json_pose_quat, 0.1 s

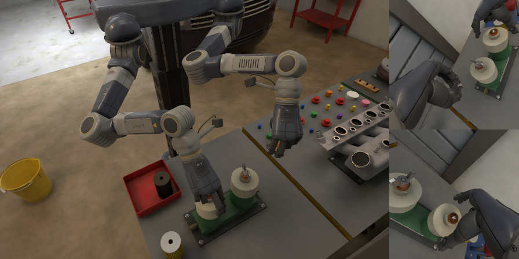R 599 -186 1022, 0 0 -100, 100 4 0, 96, tips 15 -13 123, 24 106 124, 6 106 125, -10 40 66, -21 39 60. L 598 34 1089, 0 0 -100, -80 60 0, 11, tips 15 -32 124, 24 -58 125, 6 -59 125, -10 -43 56, -22 -41 51. Base. Camera 880 -346 1622, -63 29 -72, 47 88 -6
{"right": {"position": [0.599, -0.186, 1.022], "rotation": [0.001, 0.691, 0.722, -0.002], "gripper": 0.096, "thumb": [0.015, -0.013, 0.123], "index": [0.024, 0.106, 0.124], "middle": [0.006, 0.106, 0.125], "ring": [-0.010, 0.040, 0.066], "little": [-0.021, 0.039, 0.060]}, "left": {"position": [0.598, 0.034, 1.089], "rotation": [0.002, -0.445, 0.896, 0.000], "gripper": 0.011, "thumb": [0.015, -0.032, 0.124], "index": [0.024, -0.058, 0.125], "middle": [0.006, -0.059, 0.125], "ring": [-0.010, -0.043, 0.056], "little": [-0.022, -0.041, 0.051]}, "base": [0.000, 0.000, 0.000]}

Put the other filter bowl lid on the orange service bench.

{"right": {"position": [0.599, -0.187, 1.019], "rotation": [0.004, 0.691, 0.722, 0.004], "thumb": [0.015, -0.007, 0.124], "index": [0.024, 0.103, 0.125], "middle": [0.006, 0.103, 0.125]}, "left": {"gripper": 0.000, "thumb": [0.016, -0.042, 0.121], "index": [0.023, -0.053, 0.124], "middle": [0.006, -0.054, 0.123], "ring": [-0.010, -0.042, 0.056]}}
